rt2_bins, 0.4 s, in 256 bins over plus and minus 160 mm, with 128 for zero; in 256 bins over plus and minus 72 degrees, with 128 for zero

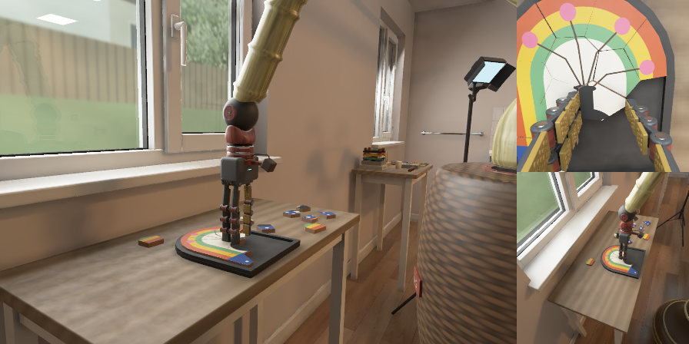R 572 -179 41, 0 0 -100, -23 -97 0, 55. Camera 296 576 289, 29 -95 -13, -96 -30 2

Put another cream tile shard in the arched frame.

0 128 128 128 128 128 128 120
